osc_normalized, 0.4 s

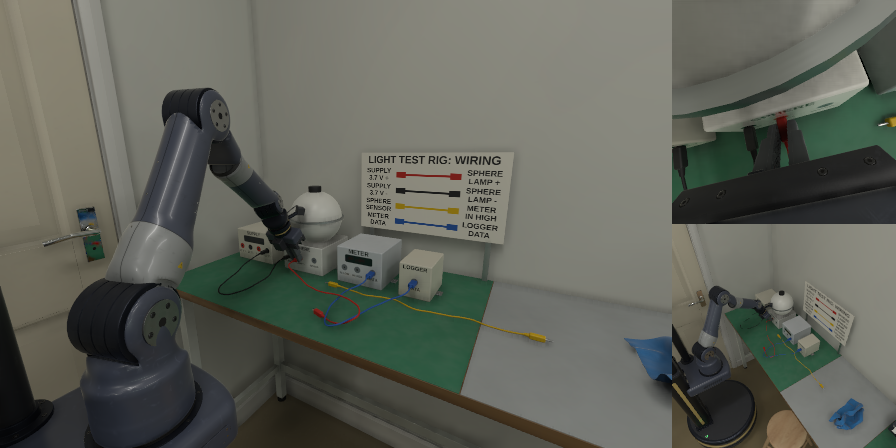R 621 140 59, 51 1 -86, 0 -100 -1, 12. Base. Camera -133 -486 412, 82 51 -24, 53 -85 -2

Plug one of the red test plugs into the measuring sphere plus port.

[0.008, 0.002, 0.006, 0.000, -0.008, 0.002, 0.55, -0.002, 0.000, 0.000]
